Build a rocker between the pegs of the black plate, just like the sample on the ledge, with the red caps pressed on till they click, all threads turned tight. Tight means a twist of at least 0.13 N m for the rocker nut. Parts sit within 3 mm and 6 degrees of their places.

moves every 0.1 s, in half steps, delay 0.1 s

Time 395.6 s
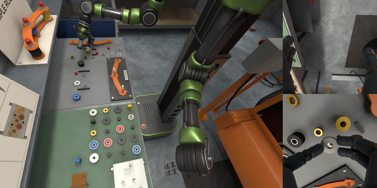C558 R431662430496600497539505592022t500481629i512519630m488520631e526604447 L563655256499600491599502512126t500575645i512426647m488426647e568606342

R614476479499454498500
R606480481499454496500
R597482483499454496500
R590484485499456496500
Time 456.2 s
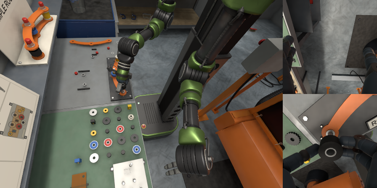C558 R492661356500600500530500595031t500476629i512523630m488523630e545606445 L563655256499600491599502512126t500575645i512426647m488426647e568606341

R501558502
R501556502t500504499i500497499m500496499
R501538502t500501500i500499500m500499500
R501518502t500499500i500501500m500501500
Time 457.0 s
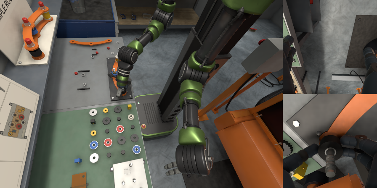C558 R492672356500600500530500595035t500473630i512526631m488525631e545606445 L563655256499600491599502512126t500575645i512426647m488426647e568606341

Rm500503500
hold
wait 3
R501466502
R501436502500498500500t500505500i500495500m500495500
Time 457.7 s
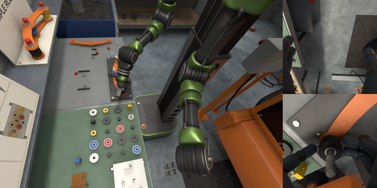C558 R492672356500600500530500595043t500469630i512529631m488530631e545606445 L563655256499600491599502512126t500575645i512426647m488426647e568606341

R497418503500494500500
R492422506500486500500t500505500i500495500m500495500
R489446509500472500500t500502499i500499499m500499499
R486472511500460500500t500504498i500497499m500497499
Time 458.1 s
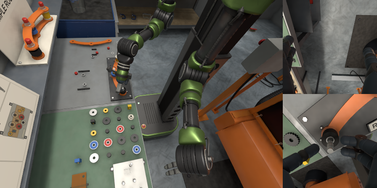C558 R492660356500600500527500596034t500474630i512525631m488525631e545606445 L563655256499600491599502512126t500575645i512426647m488426647e568606341

R480492511500446500500t500501500i500499500m500499500
R476500512500436500500t500503499i500498499m500498499
R471504514500426500500t500499501i500500501m500500501
R468506518500420500500t500500501m500499501
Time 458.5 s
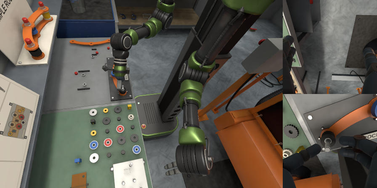C558 R488656358499600500496500600030t500477629i512523630m488524630e543606442 L563655256499600491599502512126t500575645i512426647m488426647e568606341

R465506519500416500500t500499501i500500501
R465504519500416500500m500499500
R466504517501416498500
R466504517500416500500
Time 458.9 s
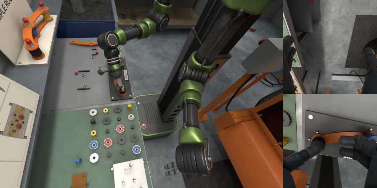C558 R483658361499600500453500588030t500476630i512523631m488523631e535605436 L563655256499600491599502512126t500575645i512426647m488426647e568606341

R464506517499416504500
R460506515495418509500
R455508512489422522500
R448508506486426533500
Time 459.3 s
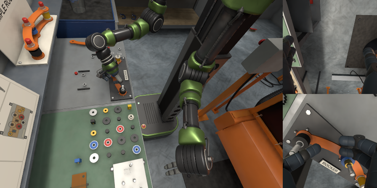C558 R476659363498600499415499552030t500476630i512523631m488523631e526602430 L563655256499600491599502512126t500575645i512426647m488426647e568606342

R444510500486428540500
R443510496490426541500
R445510496497424539500
R449508496504422535500
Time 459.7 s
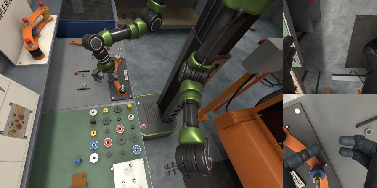C558 R464661363480597484402480503030t500476630i512523631m488523631e525602428 L563655256499600491599502512126t500575645i512426647m488426647e568606342

R452508499510422530500
R456506502514420525500
R462506508519420520500
R469504512523420515500
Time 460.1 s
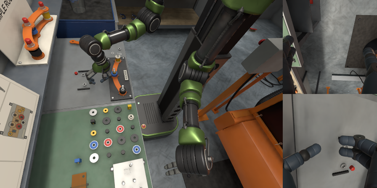C558 R456663363471593476415464462030t500476630i512523631m488523631e522600425 L563655256499600491599502512126t500575645i512426647m488426647e568606342

R476504518526420510500
R481502522530420505500
R487502530532422499500
R492500535535424494500
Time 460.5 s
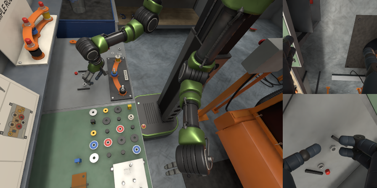C558 R450664365476594476449466421030t500476630i512523631m488523631e518598422 L563655256499600491599502512126t500575645i512426647m488426647e568606342

R496500543537426486500
R499498546537426482500
R495498544532426482500
R487500538522422488500
